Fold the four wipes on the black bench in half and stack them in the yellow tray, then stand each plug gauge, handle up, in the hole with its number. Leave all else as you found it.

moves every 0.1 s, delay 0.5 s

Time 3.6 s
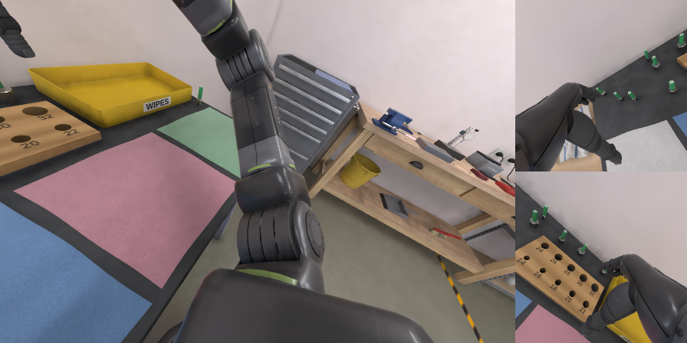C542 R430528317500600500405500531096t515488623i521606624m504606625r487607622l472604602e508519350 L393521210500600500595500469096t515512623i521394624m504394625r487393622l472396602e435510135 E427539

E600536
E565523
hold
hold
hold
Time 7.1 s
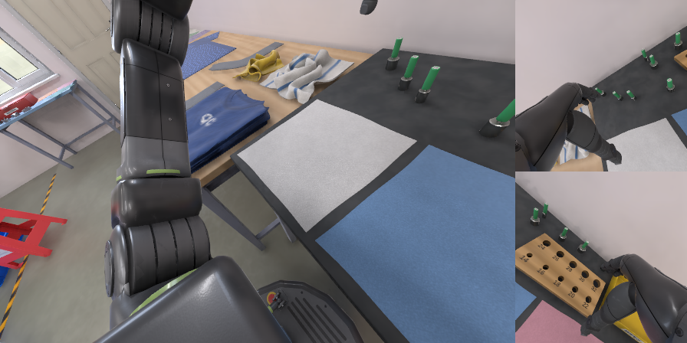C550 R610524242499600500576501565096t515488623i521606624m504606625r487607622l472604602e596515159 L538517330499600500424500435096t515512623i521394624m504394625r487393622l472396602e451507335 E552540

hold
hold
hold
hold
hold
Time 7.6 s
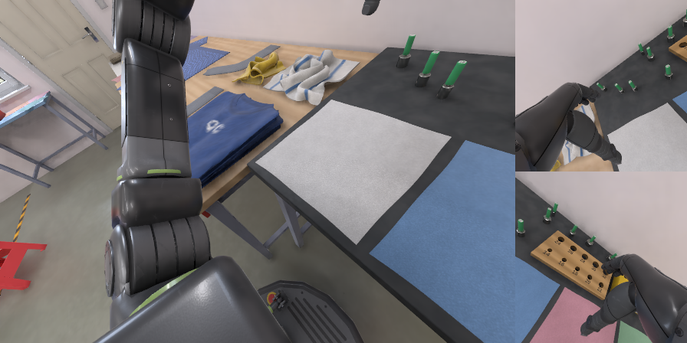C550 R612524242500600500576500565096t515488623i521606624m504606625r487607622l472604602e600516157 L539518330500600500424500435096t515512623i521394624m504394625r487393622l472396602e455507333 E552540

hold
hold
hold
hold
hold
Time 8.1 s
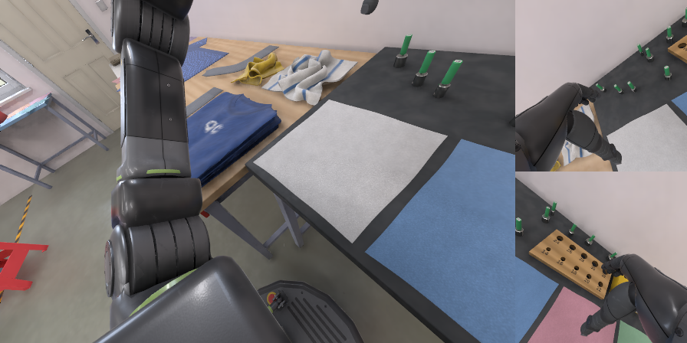C550 R611524242500600500576500565096t515488623i521606624m504606625r487607622l472604602e598516158 L539518329500600500424500435096t515512623i521394624m504394625r487393622l472396602e453507334 E552540

E488498
E462493
E431488
E410484
E409484
E432488
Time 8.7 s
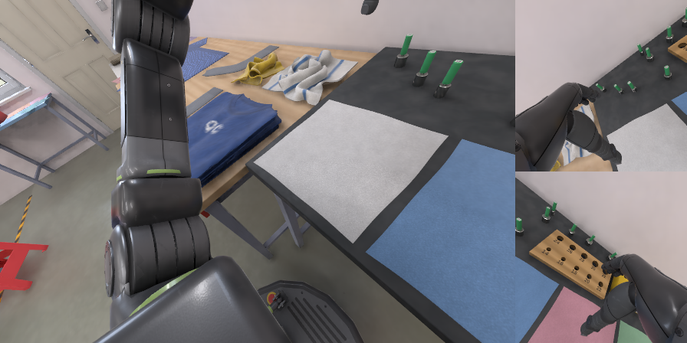C550 R611524242500600500576500565096t515488623i521606624m504606625r487607622l472604602e598516158 L539518330500600500424500435096t515512623i521394624m504394625r487393622l472396602e453507334 E552540

hold
hold
hold
hold
hold
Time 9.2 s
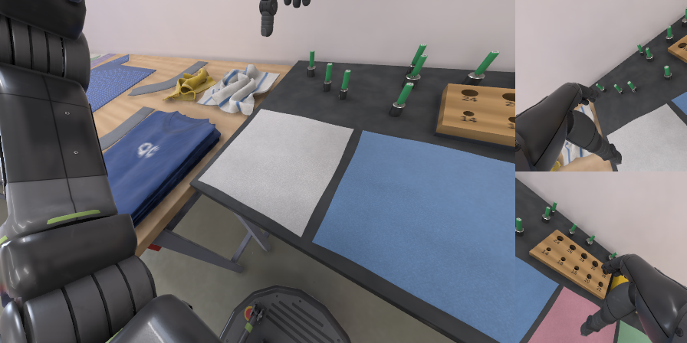C553 R600524279500600500549500587096t515488623i521606624m504606625r487607622l472604602e616515196 L502517336500600500451500413096t515512623i521394624m504394625r487393622l472396602e420506311 E531536

hold
R493502500t500501500i500499500m500499500r500499500l500499500 L497502498t500499500i500501500m500501500r500501500l500501500
R485505502t500506501i500494501m500493500r500493500l500495503 L494506497t500494501i500506501m500507500r500507500l500505503
R473509504t500511501i500489501m500488500r500488500l500492504 L489512496t500489501i500511501m500512500r500512500l500508504
R466512505t500515501i500486501m500488500r500488500 L486515495t500485501i500514501m500512500r500512500
R462514505t500513500i500488500m500488500r500488500l501493503 L485517495t500487500i500512500m500512500r500512500l501507503
R462514505t500512500i500489500m500488500r500488500l501493503 L485516495t500488500i500511500m500512500r500512500l501507503
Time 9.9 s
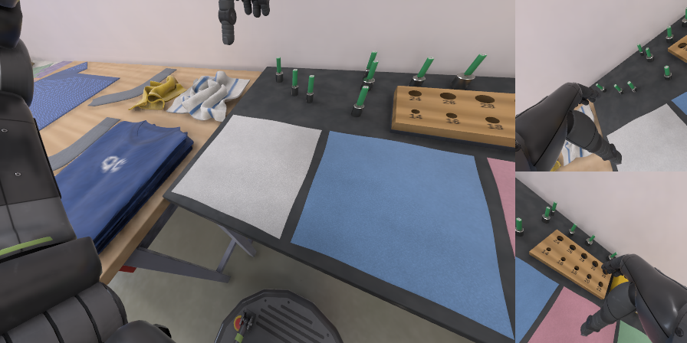C553 R595524287500600500541500591096t515488623i521606624m504606625r487607622l472604602e619515206 L492517336500600500459500409096t515512623i521394624m504394625r487393622l472396602e413506303 E526536

R463514505t500506500i500490500m500488500r500488500l500489502 L486517494t500494500i500510500m500512500r500512500l500511502
R463514505t500506500i500496500m500495500r500495500e490492519 L486517494t500494500i500504500m500505500r500505500
R463514505t500504500i500496500m500496500r500496500l500495500 L486517494t500496500i500504500m500504500r500504500l500505500
R463514505t500504500l500497500 L486516494t500496500l500503500
R463514505t500505500i500496500m500497500 L485516494t500495500i500504500m500503500
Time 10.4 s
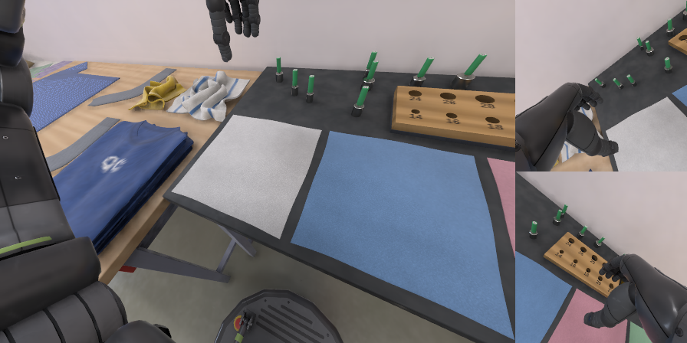C553 R583529289500600500541500591072t515504624i521589626m504592625r488592622l472595607e617514211 L487523334500600500459500409071t515496624i521411626m504408625r488408622l472405607e407510303 E526536

R463514505t500501500i500499500m500499500 L486516494t500499500i500501500m500501500
R463514505 L486517494e484510492
R463514505i500501500 L486517494500501500500i500499500
R464514505 L486516495
R464514505500501500500 L486516494
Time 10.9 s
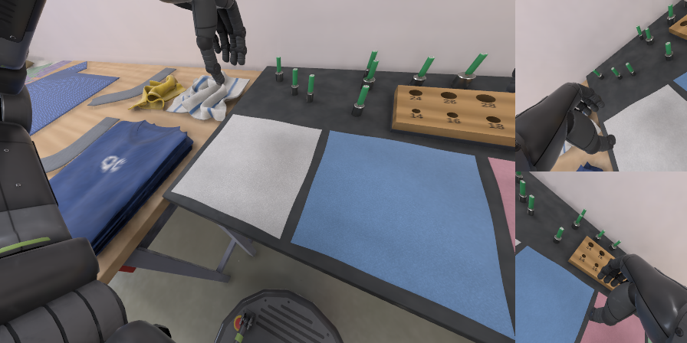C553 R563536292500600500541500591051t515514624i521579626m504580625r488580622l472583609e611510222 L480532331500600500459500409051t515486624i521421626m504420625r488420622l473417609e397518300 E526536

R464514505e477493525 L487516494
R464514505e475493524 L487516494
R463514505 L486517494
R463515505 L486517494
R464513505 L487516494
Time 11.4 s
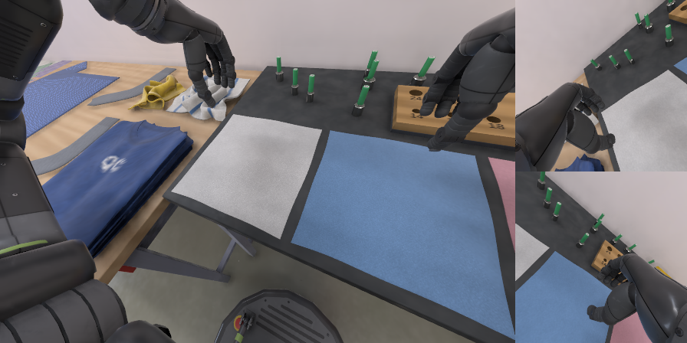C553 R547543295500600500541500591050t515514624i521579626m504579625r488580622l472582609e605507232 L474540329500600500458500409049t515486624i521421626m504421625r488420622l472418609e391522297 E526536

R464514504 L487516494
R464514504 L486516494
R465514504501500500500 L487516494
R471511504 L489513495
R479508503 L492510496
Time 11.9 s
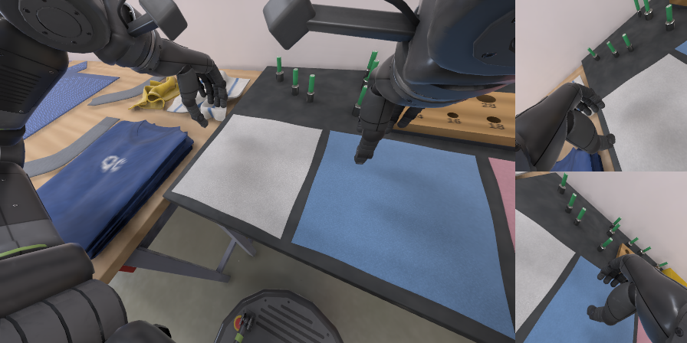C553 R530550298500600499542500591050t515514624i521579626m504579625r488580622l472582609e592505244 L467549327500600500458500409049t515486624i521421626m504421625r488420622l472418609e384529292 E526536

R489503501
hold
hold
hold
hold
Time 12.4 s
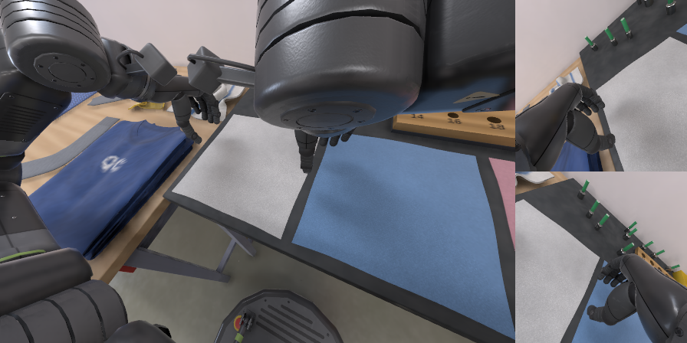C553 R513557301501600500542500591050t515514624i521579626m504579625r488580622l472582609e578505255 L461557325500600500458500409049t515486624i521421626m504421625r488420622l472418609e378536287 E526536

hold
hold
R501498498 L500498498
hold
hold
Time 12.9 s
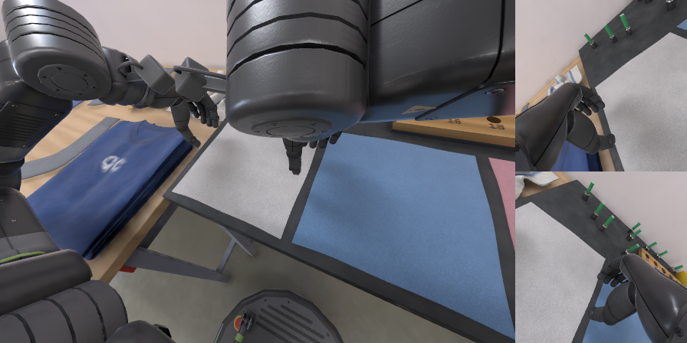C553 R510558301500600500542500591050t515514624i521579626m504579625r488580622l472582609e575505256 L460558325500600500458500409049t515486624i521421626m504421625r488420622l472418609e377537286 E526536

R500499498 L501498498
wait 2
R499500500500499501500 L501500498500501499500
R498503500501498501500 L502503498500502499500
R496506501502497502500 L504506498500503498500
R494508502502496503500 L505507497500504497500
R494508503502496503500 L506508497499505496500
R493508503502496503500 L506509497499505496500
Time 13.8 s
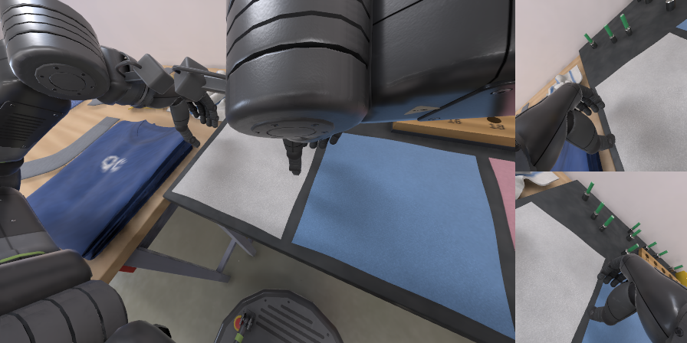C553 R510558301500600500542500591050t515514624i521579626m504579625r488580622l472582609e575505256 L460558324500600500458500409049t515486624i521421626m504421625r488420622l472418609e377537285 E526536

R493508502502496503500 L506509497499505497500
R493509502502495503500 L506509497500504497500
R494509502503495503500 L506508497500504496500
R495509502503496503500 L505508497499504496500
R496507501 L503506497499503498500
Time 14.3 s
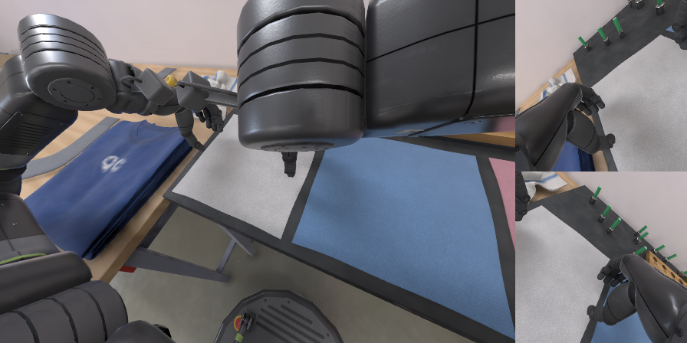C553 R507562302496600503537499593050t515514624i521579626m504579625r488580622l472582609e576508257 L462562323505600499452501412049t515486624i521421626m504421625r488420622l472418609e375539284 E526536

R498505500 L502505498
R500503500500499501500 L501503499
R501504499 L500504499
R501504499 L500503499
R500504498 L500504499
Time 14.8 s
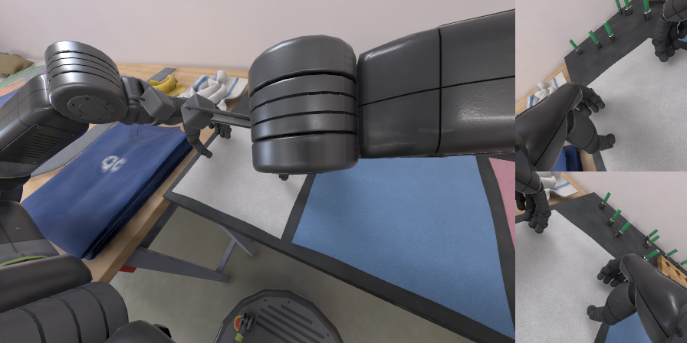C553 R503567304491599506530497595050t515514624i521579626m504579625r488580622l472582609e577512259 L465567322510599497446503416049t515486624i521421626m504421625r488420622l472418609e374541281 E526536

R500502499 L500502499
R501502499 L500503499
hold
hold
Rt500503500i500498500m500499500r500495500l500495500 Lt500497500i500502500m500501500r500505500l500505500
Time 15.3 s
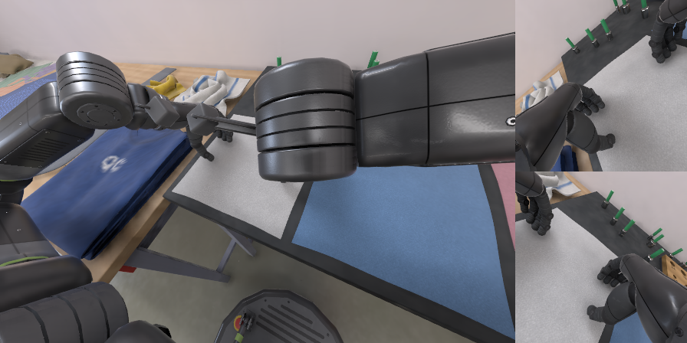C553 R503569304490599506529497596050t515514624i521579626m504579625r488580622l472582609e578513260 L465569322510599497446503416050t515486624i521421626m504421625r488420622l472418609e373542281 E526536

R500501499t500510499i500495499m500497499r500494500l500494500 L500502499t500490499i500505499m500503499r500506500l500506500
Rt501520497i500490499m500495499 Lt501479497i500511499m500506499r500505500l500505500
Rt502531492i500486497m500491498r500497500l500497500 Lt502469492i500515497m500509498r500503500l500503500
Rt502524494i500488498m500492499r500496500l500496500 Lt502472493m500507499r500503500l500503500
Rt499486503i500507501m500500501r500502500l500502500 Lt499512502i500493501m500499501r500498500l500498500
Rm500502502r500504500 L500500497m500496502r500496500
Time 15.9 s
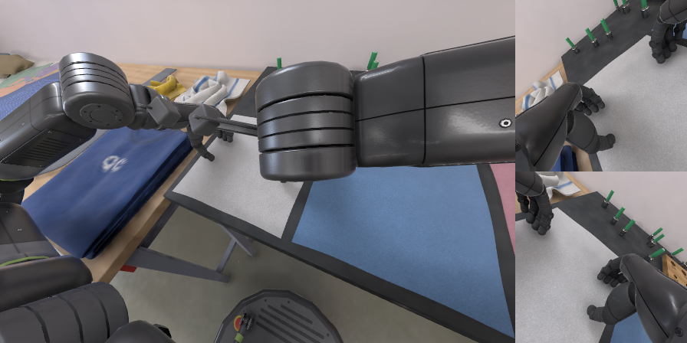C553 R503569305490599506529498596049t515514624i521579626m504579625r488578622l472580609e578514260 L465569323510599497446503416049t515486624i521421626m504421625r488421622l472419609e374542282 E526536

Rt499482504i500507502m500501502r500502500l500501500 Lt498518505i500492502m499498503r500498500l500499500
Rr500499500
Rt500498501i500498500m500498501r500497500l500497500 Lt500503501i500502500m500500501r500503500l500503500
Rt500503500m500499500r500494500l500494500 Lt500498500r500507500l500506500
Rt500509499i500496499m500498500 Lt501492499i500505500m500502500
